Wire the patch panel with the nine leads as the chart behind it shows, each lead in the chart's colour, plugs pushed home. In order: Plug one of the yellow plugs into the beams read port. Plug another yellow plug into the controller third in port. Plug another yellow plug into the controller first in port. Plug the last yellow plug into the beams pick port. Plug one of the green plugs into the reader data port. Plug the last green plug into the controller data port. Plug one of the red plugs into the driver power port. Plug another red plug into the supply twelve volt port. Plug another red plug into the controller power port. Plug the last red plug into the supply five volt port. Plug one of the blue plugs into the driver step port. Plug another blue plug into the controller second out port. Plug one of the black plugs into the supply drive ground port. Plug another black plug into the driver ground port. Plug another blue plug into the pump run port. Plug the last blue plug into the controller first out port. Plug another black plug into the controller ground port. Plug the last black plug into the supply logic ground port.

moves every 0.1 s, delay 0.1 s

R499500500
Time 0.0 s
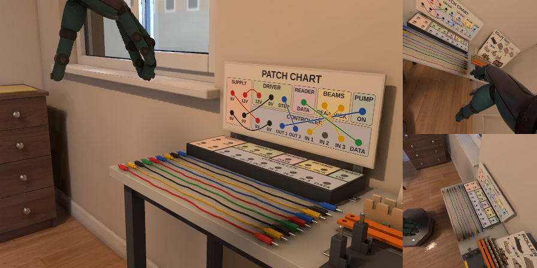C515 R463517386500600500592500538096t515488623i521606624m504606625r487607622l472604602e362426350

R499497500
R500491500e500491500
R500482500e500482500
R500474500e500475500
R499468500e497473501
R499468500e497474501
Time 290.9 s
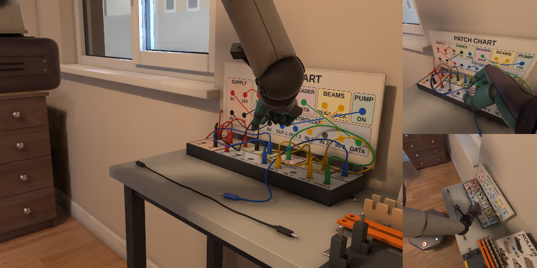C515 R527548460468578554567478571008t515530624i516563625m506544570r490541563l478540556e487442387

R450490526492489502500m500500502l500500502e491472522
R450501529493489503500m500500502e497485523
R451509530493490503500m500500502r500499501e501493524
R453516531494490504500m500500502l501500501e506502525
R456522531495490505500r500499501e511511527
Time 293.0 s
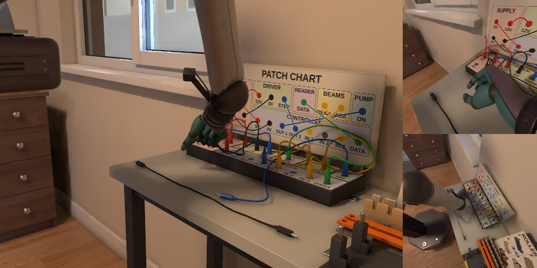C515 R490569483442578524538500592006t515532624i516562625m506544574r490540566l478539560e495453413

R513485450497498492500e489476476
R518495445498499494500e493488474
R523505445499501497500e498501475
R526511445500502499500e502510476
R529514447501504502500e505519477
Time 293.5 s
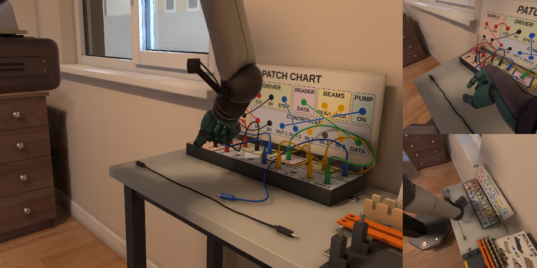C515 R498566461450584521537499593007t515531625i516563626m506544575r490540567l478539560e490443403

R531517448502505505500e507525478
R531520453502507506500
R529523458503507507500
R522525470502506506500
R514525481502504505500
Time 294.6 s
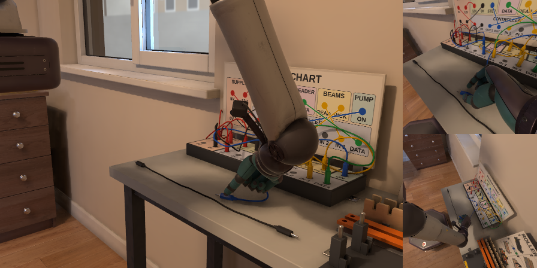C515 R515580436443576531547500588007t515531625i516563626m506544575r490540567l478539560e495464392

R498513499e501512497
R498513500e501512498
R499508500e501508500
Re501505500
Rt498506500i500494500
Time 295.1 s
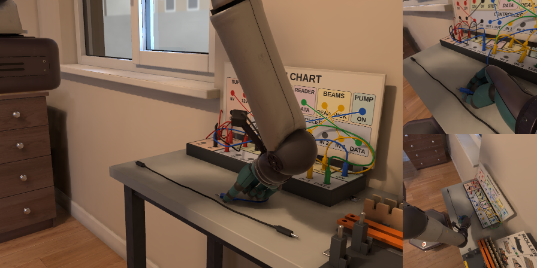C515 R515584436443576531547499588007t517531625i516563626m506544575r490540567l478539560e496468391

hold
Rt498507499i500493499
Rt498507499i500492499
Rt498507499i500492499
R497504499499499500500t498504498i500494498m500500499r500500499
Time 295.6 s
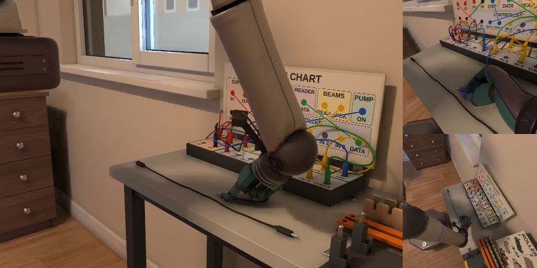C515 R515584437443576531548499588000t517536625i516559627m506544575r490540567l478539560e496468391

R497504499t499510497i502488496m500500497r500500498l501501498
Rt500515495i503483494r500500497
R497502499499500500500m500500497r500500497l501501497
R496492502501502499500t499515495m500500497r500500497
R496480507504504497500m500500497r500500497l500500498
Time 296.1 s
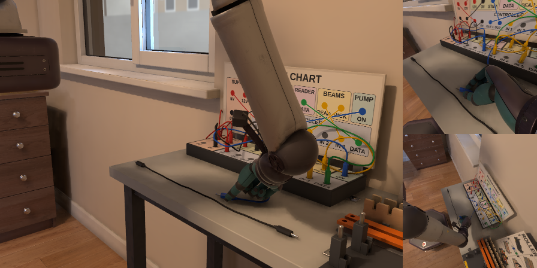C515 R515584436443576531547499588000t517538625i517558627m506544571r490540563l479540557e496468391

R496469514508508495500t500513496i502486495m500500497r500500497l500500498e491477481
R496465521511511494500t501509498i501489497m500500497r500500497l500500498e488478475
R497465526513513494500t500508498i500491497m500500497l500501498e487483472
R498467531514513494500r500501499e488489474
R499468534513513494500t501509497e489494475
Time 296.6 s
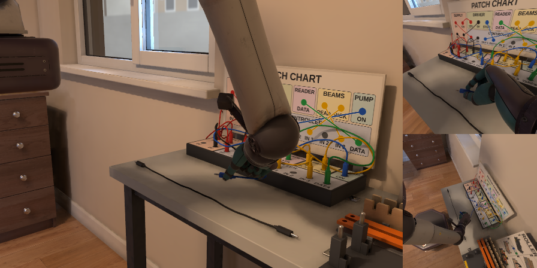C515 R514573444453575546557486581000t515537625i516557627m506544567r490540560l479540554e492460383

R499471538513514494500
R501474542512514494500
R503480547510513494500m500500501
R505492550506511496500t501511497i502490497r499501500
R506506550502509497500t501510497e507530502
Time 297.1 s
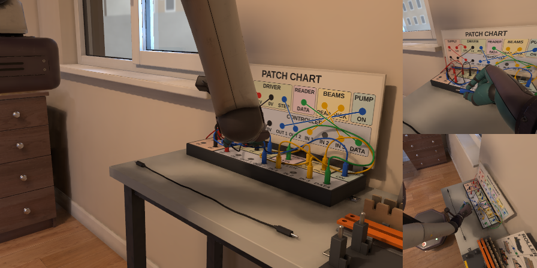C515 R515560462472568568570466563000t515536625i516557626m506544566r490541559l479541553e489460374

R505523540496505500500t501511497i502489497m500500499r500501499e511530513
R505534527492501501500t501512496i502488496m500501498l500500499e513526522
R506535516491498502500t501513496i502486495r500501498e513519527
R505530509493497502500t502514496i502485495m500501498r500501498l500501498
R503518504t501513496i501487496m500500498
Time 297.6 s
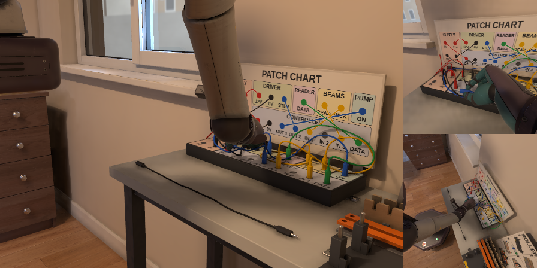C515 R519571479475572565573470561000t515537625i517557626m506545565r490542558l478541553e494472383

R501508501498499500500t501510497i501491497m500500499
Rm500499501r500500501l501499501
Rt501509497m500499502r500499502l501499502
Rt501510497i502489497
Rt501511497
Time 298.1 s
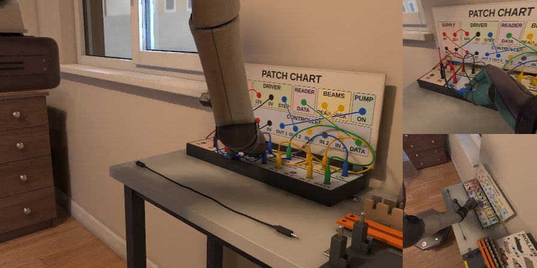C515 R519575479474574563572472563000t515537625i516557627m506544565r490542558l479541552e495473384

R499501500r500500499
R499504500t501509498i501490497
R500506500r499500500
R500508500t500508498i501491497m500500501r500500501
R499507500m500500502r500500502l500499501
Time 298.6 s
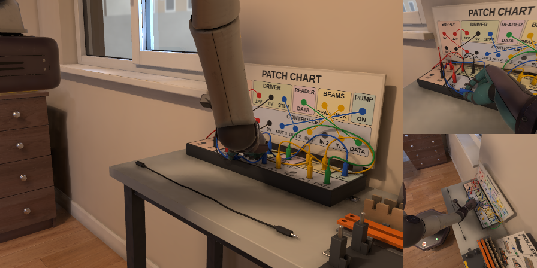C515 R520575479474573563572472563000t516537625i516558627m506544566r490542558l479541553e495474385

Rt498507498i500491498m500500503r500499502l500499502
Rt498506498m500500503r500499503l500499502
Rl500500502
Rm500500502r500500502
Rl501500501
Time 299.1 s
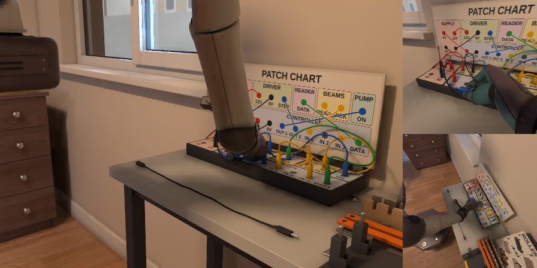C515 R520576479474573563572471563000t518538625i515559627m506544570r490541562l478540556e495475385

R498503500t498507498i502489497m500500502r500500501l501500501
R496494499498499495500t498512497i502485496m500500501
R493484498497499488500t499516495i504481494m500500497r500501498l500500498
R491474498497498482500r500500497
R491470498497498480500t500511497i501491497r500500497e487490470
R491469499496498479500m500500497r500500497l500501498e487491473
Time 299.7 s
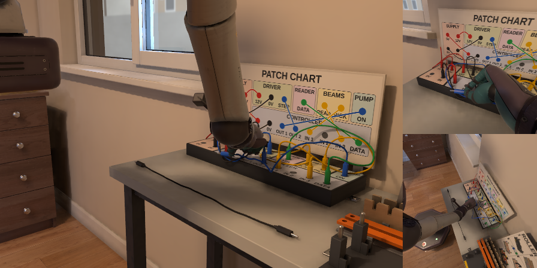C515 R518571478485578560567463565000t515543624i519550625m506544568r490541560l479540555e492471377

R492470500496499478500t501509497i500492497m500500497l500501498e489489479
R495471500495500478500t502511496i501489496m500500497r499501498l500501498
R497473500494501478500t503512496i502488496m500501498r499501498l500501498
R500474500493501478500m500501498
R501475499492502479500t503510496i502490496r500501499
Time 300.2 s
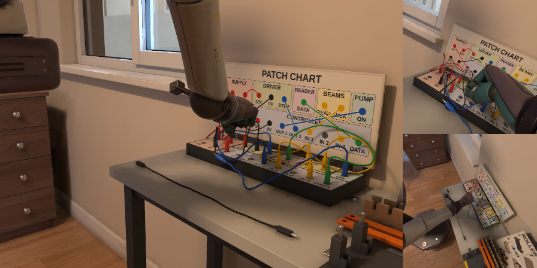C515 R517559478508583555553450568000t513542624i517552626m506544564r490542557l478541552e489465373

R503476499491503479500t502505499i500496499m500500501r500500501l501499501
R505477500490504480500t501501499i499501500m500499505r500499504l501498504
R507480501489505481500m500499507r500499506l501498505
R508482501488505482500i500501500m500499507r500499506l500499505
R509485501486506484500m500500505r500499504
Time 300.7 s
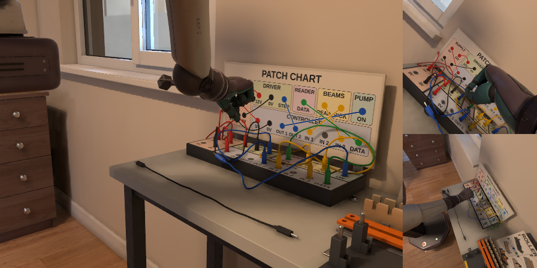C515 R520549477537583542540445573000t513539625i517550625m506544568r490541561l479540555e489450382

R510488502484507485500t502504499l500500502e498473539
R510492503483507487500r500500501e498476542
R510497504482507488500i500501500m500500501r500500501
R509501504481506490500t501504499
R508504505480506491500
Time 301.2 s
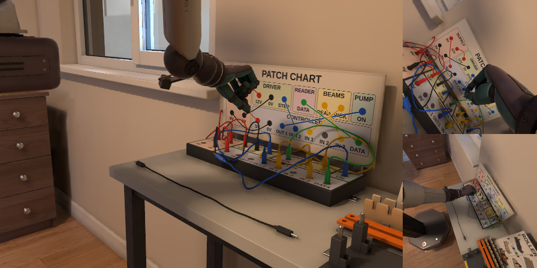C515 R526545478558579519536455582000t514539625i517550625m506544573r490540565l478539558e488439400

R506508505480506492500
R504513506479505493500
R503519506479505494500
R501525507478504496500
R499532506479503497500t501503499i500502500e499518547
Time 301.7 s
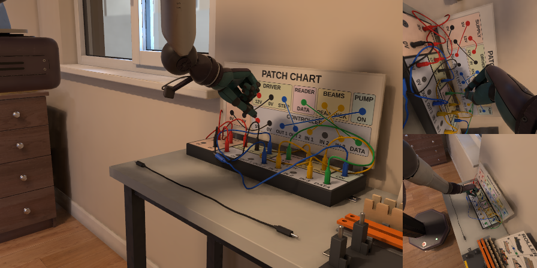C515 R530550479568572487539480590000t513539625i517550625m506544573r490540565l478539559e486436427

R498538506481502497500e502527542
R497537504487501498500
R497532502492500499500t501504499i500501500
R498520500
R499510500
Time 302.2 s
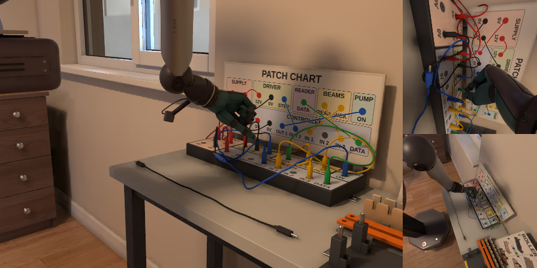C515 R529564481570565470541498591000t513539625i517550625m506544573r490540565l478539559e486446439

hold
Ri500502500
hold
Rt501503499
hold
hold
Rt501504499
Rm500500499
hold
Rr500500499
hold
Rt501503499i500502500
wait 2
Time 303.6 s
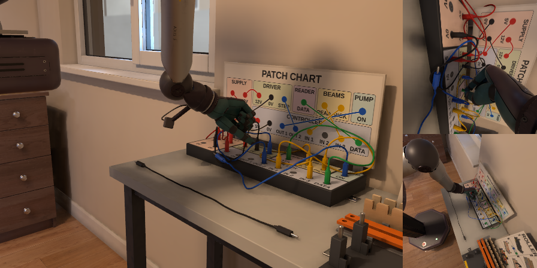C515 R529567481570565470540499592000t514539624i518550625m506544572r490540564l478539558e487448441

Rt501504499
Ri500501500
hold
Ri500502500
hold
hold
Rt501503499
hold
hold
hold
Rt501504499l500500499
Rm500500499
hold
hold
Ri500502500l501500500
hold
hold
Rt501503499
hold
hold
Ri500502500
hold
Rr500501499
hold
Rl500500499
Rm500500499
Ri500502500
Ri500502500
Ri500502500
Ri500502500
Ri500502500
Ri500502500
Ri500502500
Ri500502500
Ri500502500
Ri500502500
Ri500502500
Ri500502500
Ri500502500
Ri500502500
Ri500502500
Ri500502500
Ri500502500
Ri500502500
Ri500502500
Ri500502500
Ri500502500
Ri500502500
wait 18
Rt501504499
hold
hold
hold
hold
hold
hold
hold
hold
hold
hold
R499488498499496498500t500502499i500503501m500500501
R498477497498491497500t500496499i500508501m500500502r500499501l500500501
R497473495497486495500t500490499i499516502m500500503r500500502l500500502
R495477494496483494500t500489500i498514500r500500502
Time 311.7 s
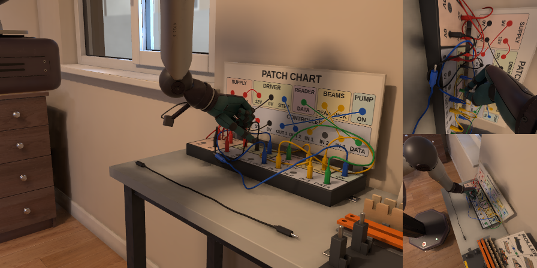C515 R529563481573563472536500593000t514539624i519552626m506544572r490541563l479539557e486445440

R495482494495481494500t501493500i498510499r500500502e498485484
R495486494495480493500t501498501i498504498l500500501e501490482
R495488494495479493500i499501499
R495490495496479493500t500501501
R494491495496479494500i499500500
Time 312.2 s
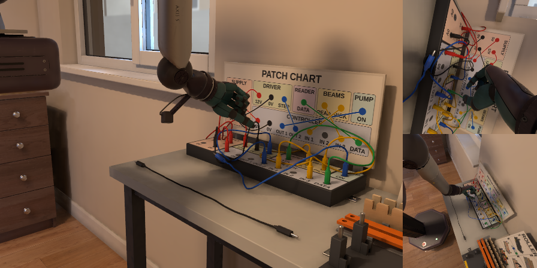C515 R528555479584554491508504600010t514529624i516564626m506544574r490540566l478539559e485438433

R495492494496479493500t500501500
R494494494496479493500
R494495494496480493500
R494496494496480494500t501501500
R494496494496479493500t500501500
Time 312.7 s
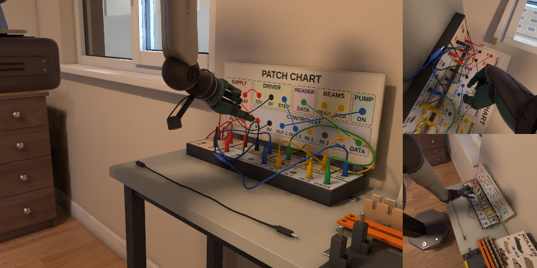C515 R525551478588545515477512597009t515530624i515564626m506544574r490540566l478539560e485436426

R494497494497479493500e503500484
R494498494497479493500
R494499495497479494500
R495499495497479493500
R494500495497479493500
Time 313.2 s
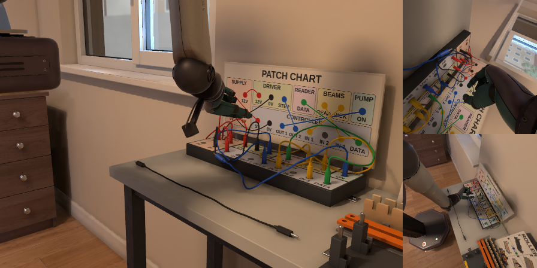C515 R523550477583537541450520584008t515531624i515564626m506544574r490540566l478539560e486435420

R494501495497480493500
R494502495497480493500
R494502495497479493500
R494503495497479493500
R494504495497479493500
